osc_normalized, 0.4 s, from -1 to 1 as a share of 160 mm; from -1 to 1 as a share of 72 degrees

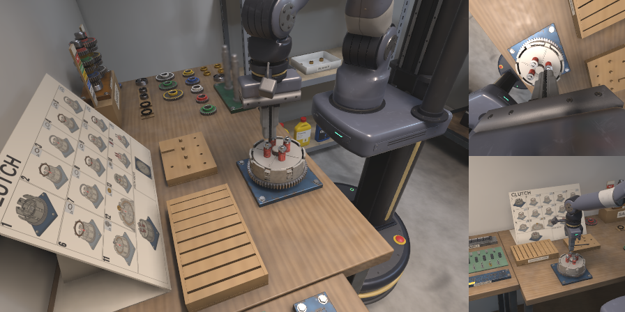R 438 184 1016, 0 0 -100, 99 -15 0, 4. Base. Camera 635 631 1344, -20 -75 -63, -95 31 -8

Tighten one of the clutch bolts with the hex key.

[0.000, -0.001, -0.013, -0.002, -0.006, 0.715, 0.99, 0.000, 0.000, 0.000]
